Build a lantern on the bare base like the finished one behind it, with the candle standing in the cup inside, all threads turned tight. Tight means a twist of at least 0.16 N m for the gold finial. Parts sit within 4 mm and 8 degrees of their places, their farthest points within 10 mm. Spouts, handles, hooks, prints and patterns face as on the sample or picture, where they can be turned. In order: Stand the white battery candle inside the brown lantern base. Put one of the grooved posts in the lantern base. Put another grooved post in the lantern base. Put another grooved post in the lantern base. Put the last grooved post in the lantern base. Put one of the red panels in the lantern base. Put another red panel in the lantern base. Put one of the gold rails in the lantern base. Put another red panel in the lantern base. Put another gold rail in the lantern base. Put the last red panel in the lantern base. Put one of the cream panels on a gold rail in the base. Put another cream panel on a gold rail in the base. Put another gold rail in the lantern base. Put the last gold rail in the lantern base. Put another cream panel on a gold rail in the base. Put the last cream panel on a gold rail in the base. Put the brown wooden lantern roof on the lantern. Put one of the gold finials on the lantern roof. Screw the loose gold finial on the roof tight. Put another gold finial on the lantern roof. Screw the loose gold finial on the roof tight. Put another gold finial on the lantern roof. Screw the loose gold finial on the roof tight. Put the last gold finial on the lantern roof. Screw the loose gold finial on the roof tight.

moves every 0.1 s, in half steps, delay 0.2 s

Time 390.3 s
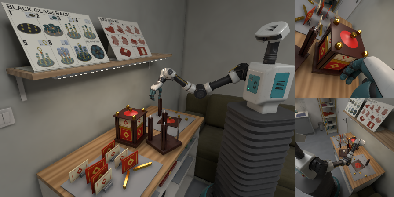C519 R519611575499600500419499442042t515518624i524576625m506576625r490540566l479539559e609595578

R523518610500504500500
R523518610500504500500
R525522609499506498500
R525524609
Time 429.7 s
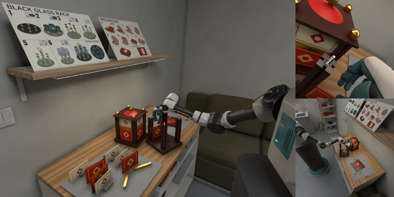C519 R519631525496600505435494576014t515532624i524561626m506561625r490540566l479539559e597601453

R465430431
R449468404498496499500
R444500393
R444518393499496498500
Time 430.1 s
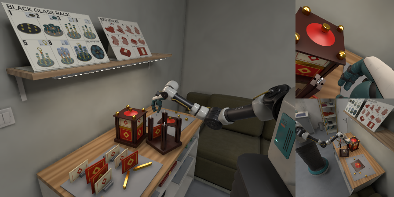C519 R514614516496600504434495575015t515531624i524562626m506562625r490540566l479539559e590600451

R445530395
R448536398498496499500
R448542398498496499500
R448544400498496499500
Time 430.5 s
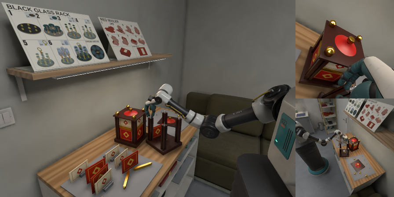C519 R502618495497600503432496573016t515531624i524562626m506562625r490540566l479539559e581606437

R448546400
R448550400499496498500
R451552403499496498500
R452554405498496499500
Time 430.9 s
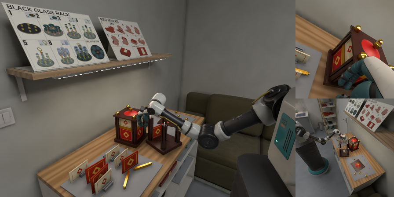C519 R492627476498600502430497572016t515531624i524562626m506562625r490540566l479539559e575610421

R452558405
R456556412499498498500
R461554424499496498500
R472544441
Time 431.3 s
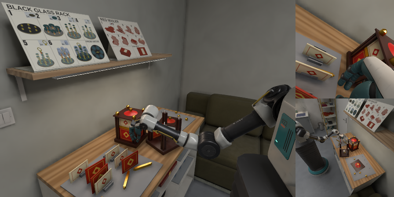C519 R481639457500600501429499570016t515531624i524562626m506562625r490540566l479539559e570610407

R484532463
R493518481
hold
hold
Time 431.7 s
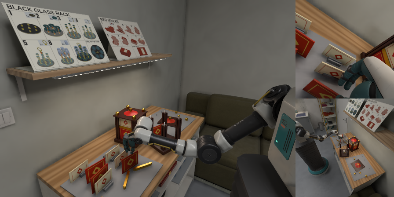C519 R476648447501600500428500569016t515531624i524562626m506562625r490540566l479539559e568609402

hold
R502502499
R502510501
R502524501
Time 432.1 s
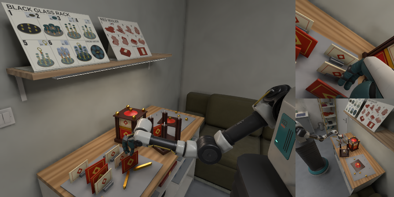C519 R476649447500600500428500569016t515531624i524562626m506562625r490540566l479539559e568609402

R502532501
R502528499
R501518498499500502500t500505500i500494500m500495500
R501508498
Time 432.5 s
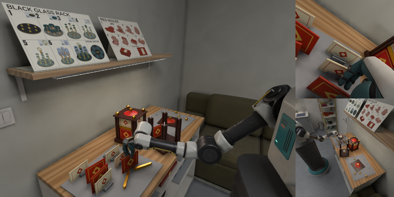C519 R476655448501600500428500569016t515531624i524562626m506562625r490540566l479539559e569610403

R501502498t500505500i500493500m500495500
R501498498t500504500i500493500m500495500
Rt500504500i500494499m500495500
Rt500504500m500495500
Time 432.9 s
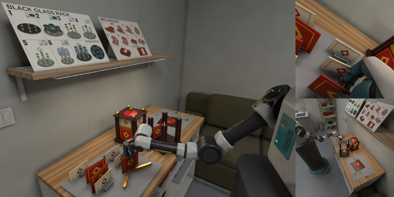C519 R476656448500600500428500569003t515537624i524555626m506556625r490540566l479539559e569610403

Rt500504499i499496499m500499499
Rt501511496i498494498m500497498r500500498l500501498
R501492498t502517493i497491496m499494496r500500497l501500497
R501484498t502517493i498490496l501501497
